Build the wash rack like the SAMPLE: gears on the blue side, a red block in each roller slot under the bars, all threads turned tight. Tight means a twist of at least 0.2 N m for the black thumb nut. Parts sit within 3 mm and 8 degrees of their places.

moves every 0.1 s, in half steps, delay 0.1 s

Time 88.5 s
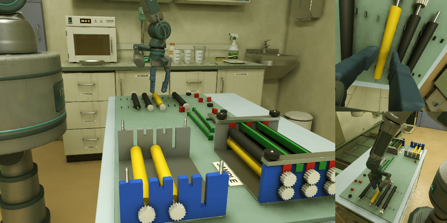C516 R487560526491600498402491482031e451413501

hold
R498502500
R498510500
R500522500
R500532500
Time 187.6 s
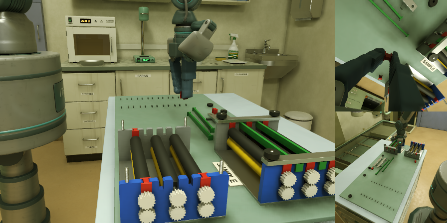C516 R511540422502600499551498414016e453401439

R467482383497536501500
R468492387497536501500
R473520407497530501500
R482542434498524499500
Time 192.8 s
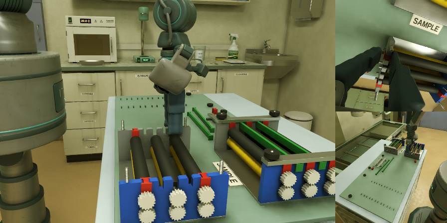C516 R503554391501600496518496402023e454410418

hold
hold
hold
hold
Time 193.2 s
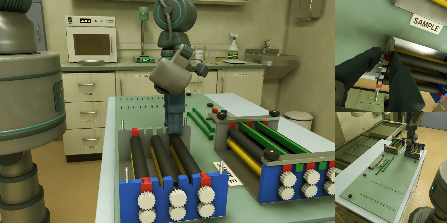C516 R503554391501600496518496402023e454410418

hold
hold
hold
hold
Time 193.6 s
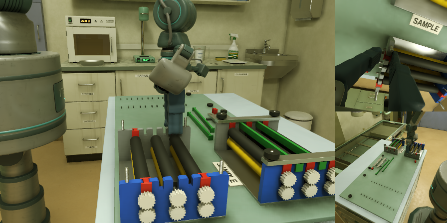C516 R503554391501600496518496402023e454410418

hold
hold
hold
hold
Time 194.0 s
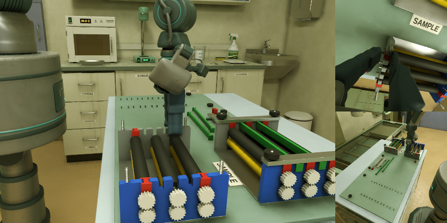C516 R503554391501600496518496402023e454410418

hold
R498494500
R498490498
R498480498
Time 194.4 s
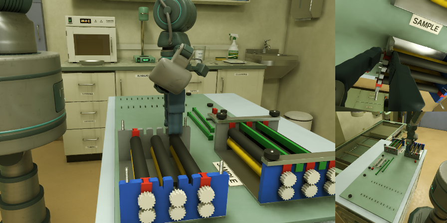C516 R503554391501600496518496402023e454410418

R494466501500498500500
R476442509502494500500
R455422515502488500500
R431412522502482500500
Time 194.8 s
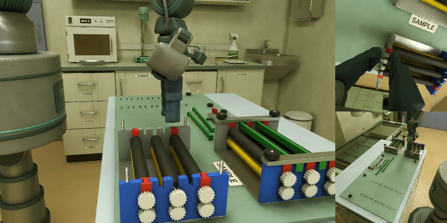C516 R501545392501600496521496402023e450405420

R413418527502476500500
R404452530502472500500
R408498529503472503500
R440560519503472503500
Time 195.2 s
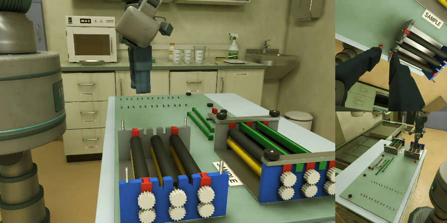C516 R482532397502600498538497408023e435389425

R475606507503474503500
R493618501501476503500
R497602501502480501500
R496568502500488500500
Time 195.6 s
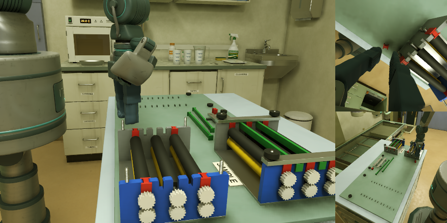C516 R477553399500600500555500417023e443398419

R496540502
R498516503
hold
hold
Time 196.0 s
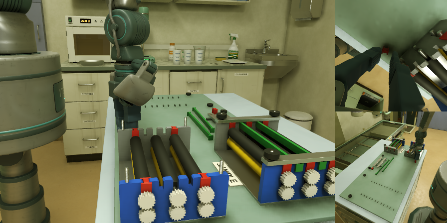C516 R477561399500600500558500418023e449406415

hold
hold
R497504505
R495512507501498498500
R494524508
